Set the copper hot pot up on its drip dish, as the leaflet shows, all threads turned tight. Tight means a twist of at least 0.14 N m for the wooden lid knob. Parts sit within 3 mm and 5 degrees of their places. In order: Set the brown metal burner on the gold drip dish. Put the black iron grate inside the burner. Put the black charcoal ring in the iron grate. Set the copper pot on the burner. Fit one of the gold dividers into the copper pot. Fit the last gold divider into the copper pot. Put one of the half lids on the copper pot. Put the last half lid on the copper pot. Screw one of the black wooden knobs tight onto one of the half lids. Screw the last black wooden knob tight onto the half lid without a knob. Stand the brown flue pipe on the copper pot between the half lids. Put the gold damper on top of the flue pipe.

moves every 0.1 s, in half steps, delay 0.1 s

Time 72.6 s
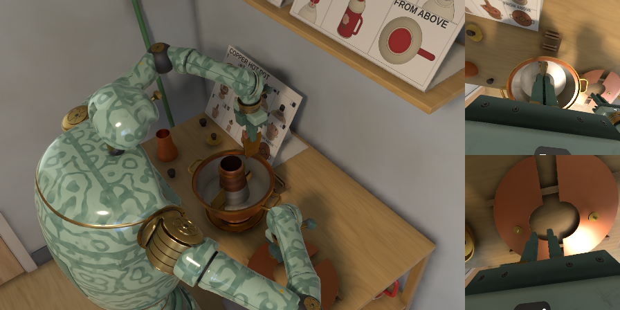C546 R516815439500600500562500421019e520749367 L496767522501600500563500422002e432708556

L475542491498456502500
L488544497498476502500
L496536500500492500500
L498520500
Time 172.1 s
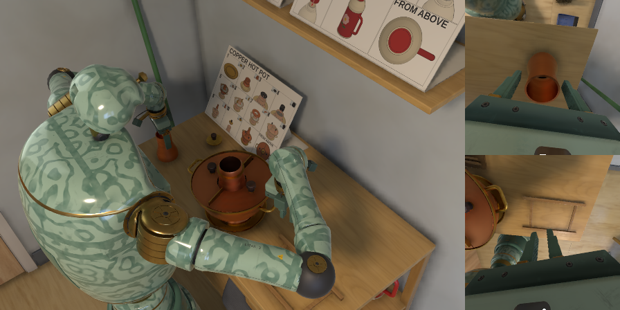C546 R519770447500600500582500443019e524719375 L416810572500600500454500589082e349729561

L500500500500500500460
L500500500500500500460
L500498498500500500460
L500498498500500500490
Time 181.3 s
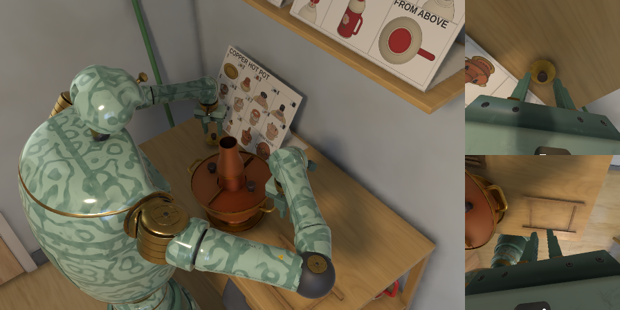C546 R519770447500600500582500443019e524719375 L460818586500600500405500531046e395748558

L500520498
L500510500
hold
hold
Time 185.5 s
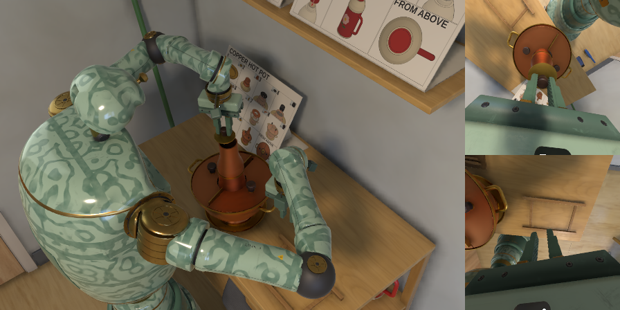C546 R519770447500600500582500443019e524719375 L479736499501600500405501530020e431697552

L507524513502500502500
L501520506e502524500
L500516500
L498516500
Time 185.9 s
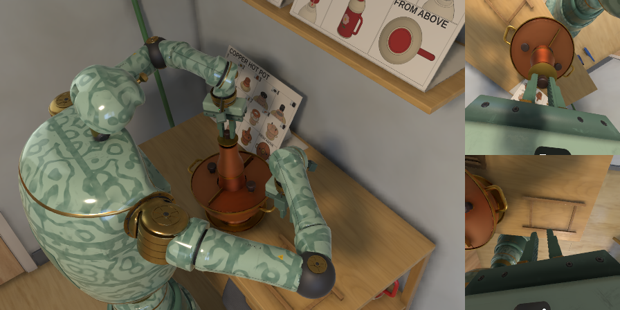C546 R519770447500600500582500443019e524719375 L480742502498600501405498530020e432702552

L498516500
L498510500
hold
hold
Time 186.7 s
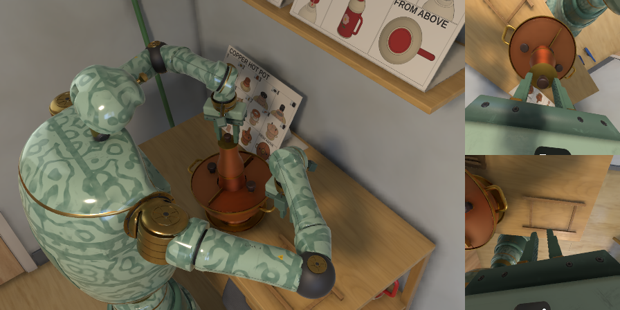C546 R519770447500600500582500443019e524719375 L480745502499600501405498530040e432705553

L496486500
L494464503
L484452518
L465452538
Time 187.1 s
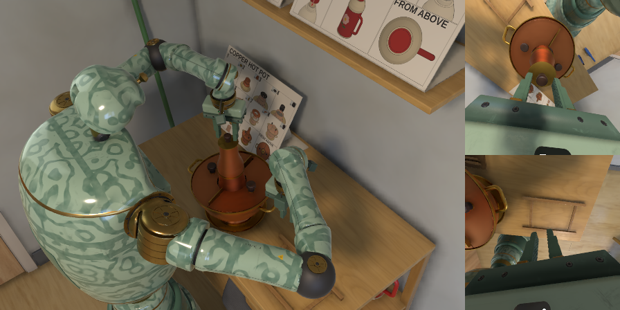C546 R519770447500600500582500443019e524719375 L480742502499600501405499530040e431702553

L449468556
L440492565
L436510569e420516547
L436518569e418530543
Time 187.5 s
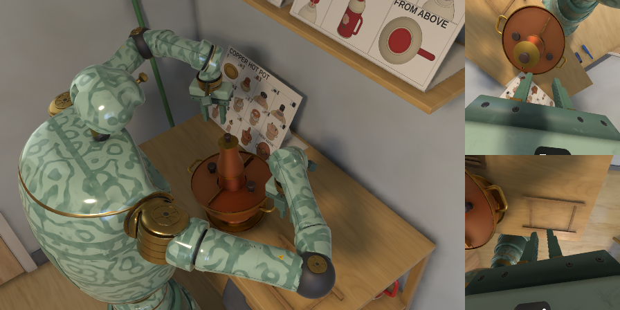C546 R519770447500600500582500443019e524719375 L470735513499600501405499530040e419697561

L436520569
L436522569
L440520565
L447516556
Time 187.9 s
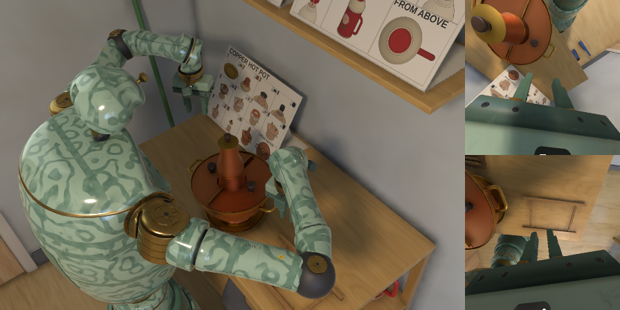C546 R519770447500600500582500443019e524719375 L456739528499600501405499530040e400703569

L461512544
L475508527
L486504515502500500500
hold
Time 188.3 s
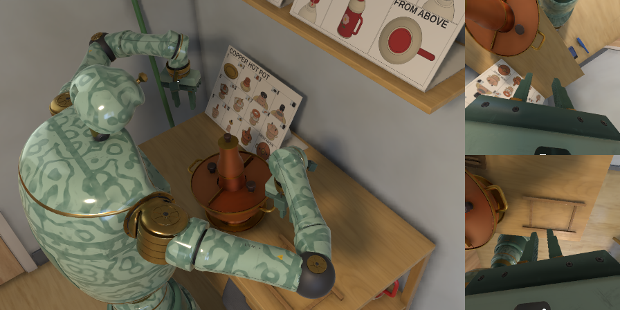C546 R519770447500600500582500443019e524719375 L447742538499600500405499531040e386706572

hold
hold
hold
hold
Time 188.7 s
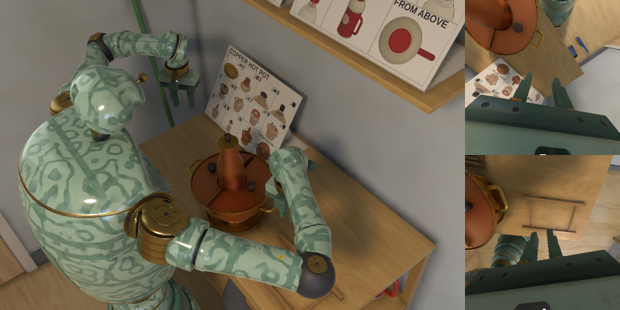C546 R519770447500600500582500443019e524719375 L447743539499600501405499530040e385706572

hold
hold
hold
hold
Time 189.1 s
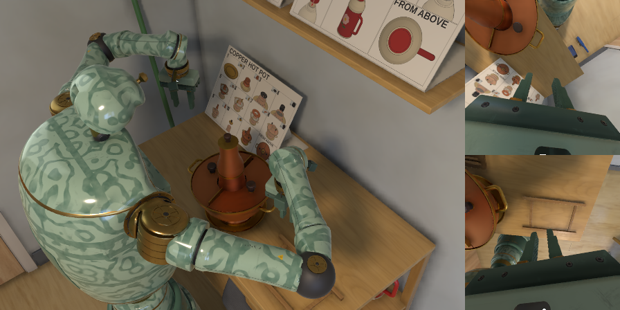C546 R519770447500600500582500443019e524719375 L447743539499600501405499530040e385706572

done
